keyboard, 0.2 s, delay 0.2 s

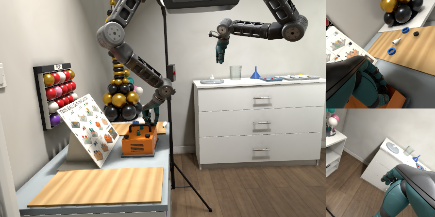R 341 82 1591, 0 100 0, 7 0 100, 96, tips 15 -12 123, 21 106 124, 4 106 125, -13 107 122. L -81 369 1317, -1 100 -1, 85 0 -53, 17, tips 16 -28 124, 24 -60 126, 6 -60 126, -10 -40 63. Base. Camera 476, -1 22 98, 100 6 0

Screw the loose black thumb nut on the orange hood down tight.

L> s1 e23 x15 ring 0 0 -1
